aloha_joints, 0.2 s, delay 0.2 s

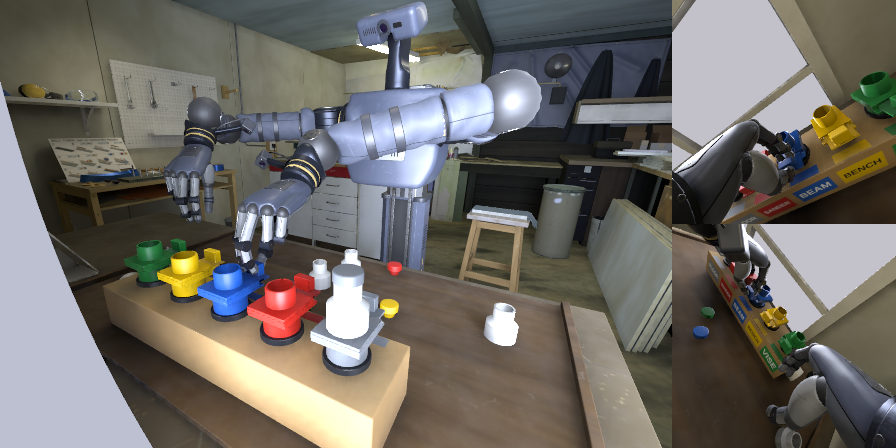R joints 84 55 -80 101 75 -60 21, 590 -208 161, 1 1 -100, 88 48 1, 52, tips 15 13 124, 24 80 126, 7 80 126, -10 40 66, -21 39 59. L joints 95 18 -107 87 37 -67 93, 681 32 135, 32 1 -95, -95 -8 -32, 7, tips 15 -35 124, 25 -56 126, 7 -58 126, -10 -43 56, -22 -42 51. Torso joints 661. Base. Camera 972 344 321, -82 -49 -29, -51 86 0
[1.658, 0.315, -1.859, 1.526, 0.651, -1.165, 1.630, 0.07, 0.015, -0.035, 0.124, 0.025, -0.056, 0.126, 0.007, -0.058, 0.126, -0.010, -0.043, 0.056, -0.022, -0.042, 0.051, 1.464, 0.952, -1.391, 1.767, 1.316, -1.050, 0.359, 0.54, 0.015, 0.013, 0.124, 0.024, 0.080, 0.126, 0.007, 0.080, 0.126, -0.010, 0.040, 0.066, -0.021, 0.039, 0.059, 0.661, 0.000, 0.000, 0.000]

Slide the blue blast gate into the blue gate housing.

[1.656, 0.312, -1.857, 1.511, 0.651, -1.156, 1.623, 0.00, 0.015, -0.036, 0.124, 0.024, -0.055, 0.126, 0.006, -0.056, 0.126, -0.010, -0.043, 0.056, -0.021, -0.041, 0.052, 1.464, 0.951, -1.391, 1.765, 1.317, -1.049, 0.357, 0.54, 0.015, 0.013, 0.124, 0.024, 0.080, 0.126, 0.007, 0.080, 0.126, -0.010, 0.040, 0.066, -0.021, 0.040, 0.059, 0.661, 0.000, 0.000, 0.000]
